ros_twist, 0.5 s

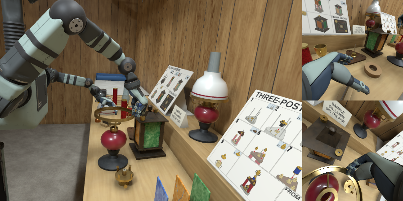R 493 -58 236, -27 17 -95, 91 -29 -31, 0, tips 12 34 104, 20 41 105, 5 45 105, -8 36 47. L 400 364 109, -10 -81 -57, -99 13 0, 81, tips 13 10 103, 18 -89 104, 3 -90 105, -11 -90 102. Base. Camera 345 -840 502, 25 93 -25, 97 -24 8

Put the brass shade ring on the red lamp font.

right_twist: {linear: {x: -0.002, y: 0.002, z: -0.023}, angular: {x: 0.00, y: 0.00, z: 0.00}}
right_gripper: {position: 0.000}
right_thumb: {thumb_x: 0.000, thumb_y: 0.000, thumb_z: 0.000}
right_index: {index_x: 0.000, index_y: 0.000, index_z: 0.000}
right_middle: {middle_x: 0.000, middle_y: 0.000, middle_z: 0.000}
right_ring: {ring_x: 0.000, ring_y: 0.000, ring_z: 0.000}
left_twist: {linear: {x: 0.001, y: 0.000, z: 0.000}, angular: {x: 0.00, y: 0.00, z: 0.00}}
left_gripper: {position: 0.081}
left_thumb: {thumb_x: 0.000, thumb_y: 0.000, thumb_z: 0.000}
left_index: {index_x: 0.000, index_y: 0.000, index_z: 0.000}
left_middle: {middle_x: 0.000, middle_y: 0.000, middle_z: 0.000}
left_ring: {ring_x: 0.000, ring_y: 0.000, ring_z: 0.000}
cmd_vel: {linear: {x: 0.000, y: 0.000}, angular: {z: 0.000}}
